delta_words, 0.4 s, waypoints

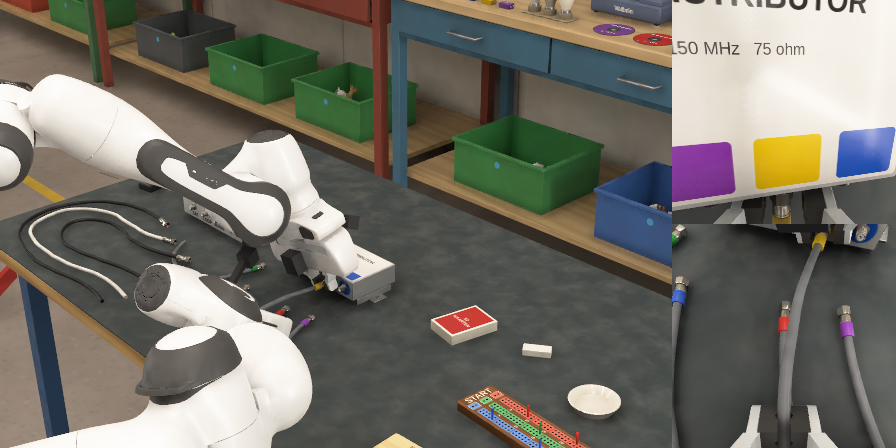R -167 932 1573, 41 60 68, 85 0 -52, 6. L -50 931 1695, 29 96 -1, 63 -20 -75, 21. Camera 968, -1 44 90, 100 3 0

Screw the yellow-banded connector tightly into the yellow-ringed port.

R right 1 away 1 tipaway 0 close 3 L left 1 away 3 tipnear 8 tipright 7 close 14
